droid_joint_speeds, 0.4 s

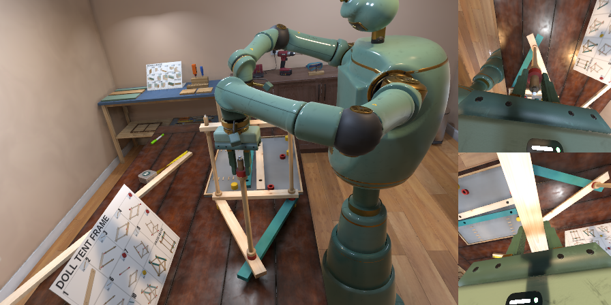R joints 113 2 -106 77 -94 98 -141, 444 34 391, 0 0 -100, 0 100 0, 37. L joints 105 61 -95 98 -123 120 77, 443 350 391, 0 0 -100, 99 -16 0, 27. Torso joints 547. Base. Camera 346 1036 825, 15 -86 -48, -99 -11 -12

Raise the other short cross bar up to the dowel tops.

[-0.01, -0.01, 0.00, -0.01, 0.00, 0.00, -0.01, 0.57, -0.01, 0.00, 0.00, 0.00, 0.00, 0.00, 0.00, 0.64, 0.000, 0.000, 0.000, 0.000]
